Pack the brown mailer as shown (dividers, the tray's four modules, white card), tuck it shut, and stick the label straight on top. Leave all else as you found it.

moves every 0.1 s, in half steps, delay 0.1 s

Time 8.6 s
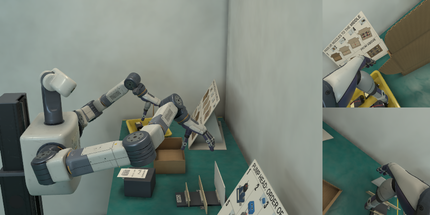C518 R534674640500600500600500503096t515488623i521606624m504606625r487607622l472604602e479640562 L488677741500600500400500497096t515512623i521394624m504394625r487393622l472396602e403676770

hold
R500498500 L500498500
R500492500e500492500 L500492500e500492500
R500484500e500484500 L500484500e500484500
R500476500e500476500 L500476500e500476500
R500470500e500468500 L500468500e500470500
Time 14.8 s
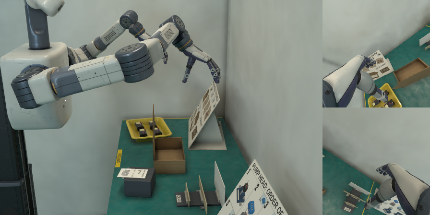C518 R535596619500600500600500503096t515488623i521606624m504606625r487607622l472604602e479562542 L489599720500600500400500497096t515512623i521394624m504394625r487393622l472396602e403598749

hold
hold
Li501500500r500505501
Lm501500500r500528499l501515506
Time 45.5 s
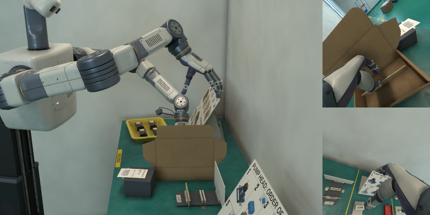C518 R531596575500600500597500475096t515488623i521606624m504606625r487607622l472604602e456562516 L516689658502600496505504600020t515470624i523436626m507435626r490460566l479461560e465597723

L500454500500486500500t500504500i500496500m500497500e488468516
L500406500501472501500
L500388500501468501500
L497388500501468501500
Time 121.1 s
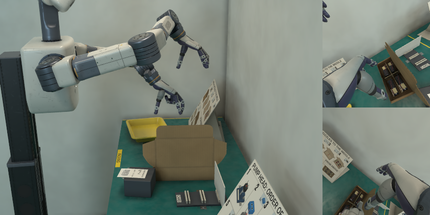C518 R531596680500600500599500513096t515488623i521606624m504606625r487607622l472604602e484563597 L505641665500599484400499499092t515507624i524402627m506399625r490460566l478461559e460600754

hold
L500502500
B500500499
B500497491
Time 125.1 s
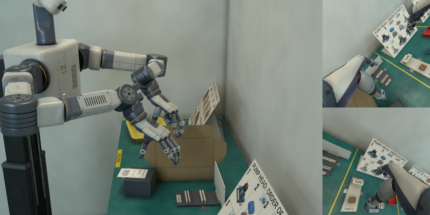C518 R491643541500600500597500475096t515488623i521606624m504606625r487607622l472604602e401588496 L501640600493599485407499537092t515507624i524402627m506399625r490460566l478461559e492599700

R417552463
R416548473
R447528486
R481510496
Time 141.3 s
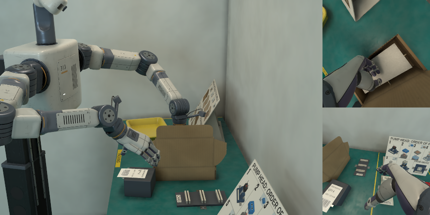C518 R479645573500582558598511485096t515488623i521606624m504606625r487607622l472604602e392591495 L521694658500574433500433426014t515468624i521439626m504439625r487438622l472436609e479603732

R511444600564500502500
R510436589564500505500
R510428580562502503500
R516418559559504492500
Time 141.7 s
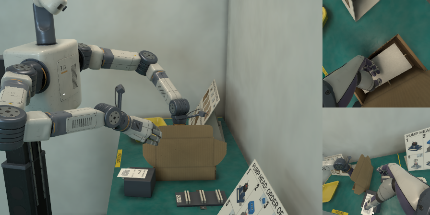C518 R481630594498547588598519492096t515488623i521606624m504606625r487607622l472604602e399595496 L521694658500574433500433426014t515468624i521439626m504439625r487438622l472436609e479603732

R518410539553504481500e510510504
R515422516539504476500e506500503
R510436507530504476500e496518502 Le499502499
R508446500526504478500e488554508
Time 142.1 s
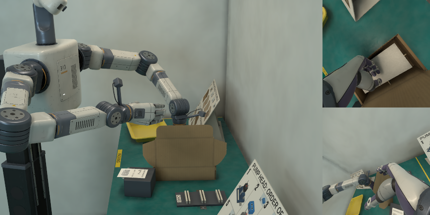C518 R485612600506516599600505494096t515488623i521606624m504606625r487607622l472604602e399598497 L521693658500574433500433426014t515468624i521439626m504439625r487438622l472436609e479603732

R508446500525502479500e486578515
R506448497523504481500e484594523
R503448494523504481500e483600530
R501450493526504481500e486600539
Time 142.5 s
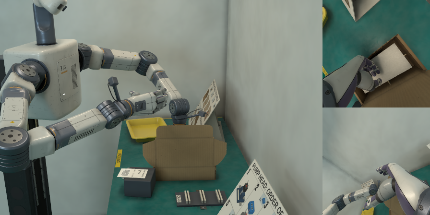C518 R486599599509497600599492491096t515488623i521606624m504606625r487607622l472604602e396616501 L521694658500574433500433426014t515468624i521439626m504439625r487438622l472436609e479603732

R503450494531502488500
R510456501540500507500
R517464508548494525500
R520470511552492532500
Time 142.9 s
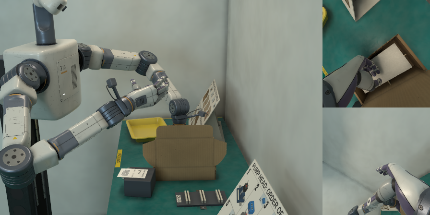C518 R488589599510474596599495489096t515488623i521606624m504606625r487607622l472604602e396627507 L521693658500574433500433426014t515468624i521439626m504439625r487438622l472436609e479603732

R523476510552492535500
R524480506552492535500
R526486505549494535500
R527492503551494536500
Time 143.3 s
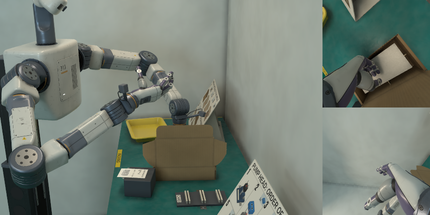C518 R494583600517439577596527500096t515488623i521606624m504606625r487607622l472604602e405629510 L521694658500574433500433426014t515468624i521439626m504439625r487438622l472436609e479603732

R528496502551494536500
R530502503550494538500
R530506503550494538500e524520525
R528512505548494539500e522524529
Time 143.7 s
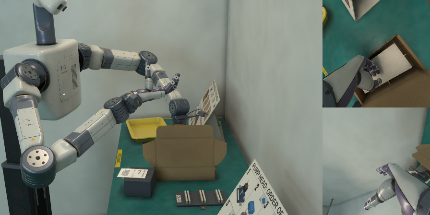C518 R501582599535421550584550520096t515488623i521606624m504606625r487607622l472604602e410633515 L521693658500574433500433426014t515468624i521439626m504439625r487438622l472436609e479603732

R528518505547496538500e522520526
R527524506547496541500e521520528
R526530510547494541500e519522529
R523534513545496539500e518522530
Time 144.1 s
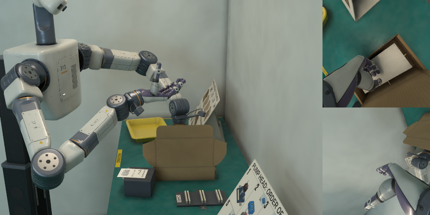C518 R508587600558422523566562544096t515488623i521606624m504606625r487607622l472604602e415638521 L521694658500574433500433426014t515468624i521439626m504439625r487438622l472436609e479603732

R519532512540496537500e515520528
R510518507522498520500e508510515
Re503502503
hold
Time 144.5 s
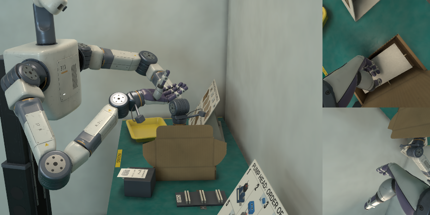C518 R511592601570430510554563556096t515488623i521606624m504606625r487607622l472604602e417640525 L521693659500574433500433426014t515468624i521439626m504439625r487438622l472436609e479603732

hold
R505518510518498519500
R509538519537496537500
R510548528543496545500
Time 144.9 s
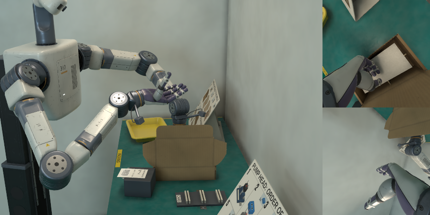C518 R513597602579439503545561565096t515488623i521606624m504606625r487607622l472604602e418642528 L521693658500574433500433426014t515468624i521439626m504439625r487438622l472436609e479603732

R507550531541496547500
R501554534541496547500
R496556537541496547500e507528545
R487552540540496548500e506526546
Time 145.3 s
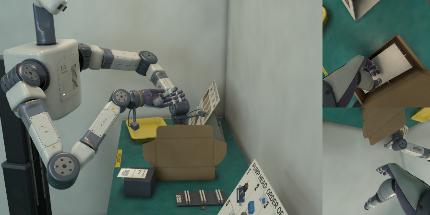C518 R514610610596472491522549584096t515488623i521606624m504606625r487607622l472604602e421647537 L521694658500574433500433426014t515468624i521439626m504439625r487438622l472436609e479603732

R482552546537496548500e506522544
R475550550536494550500e507520542
R469550553536494552500
R462546555533494553500
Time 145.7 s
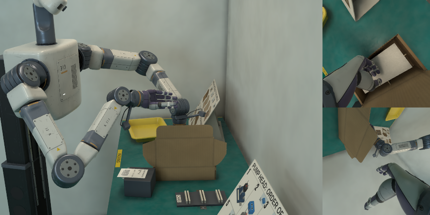C518 R508623621599513493503528596096t515488623i521606624m504606625r487607622l472604602e422652547 L521694658500574433500433426014t515468624i521439626m504439625r487438622l472436609e479603732

R457542558532492551500
R447536560530492553500e514500524
R441530560529492554500e523486505
R436524560528490556500e527484500
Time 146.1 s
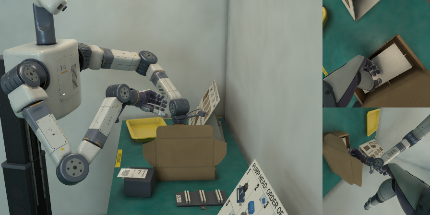C518 R496632634586551506491504600096t515488623i521606624m504606625r487607622l472604602e425652552 L521693659500574433500433426014t515468624i521439626m504439625r487438622l472436609e479603732

R433520561526488554500e525484499
R433522555523486552500e521482492
R438530546520488546500e507490490
R461562527512494528500
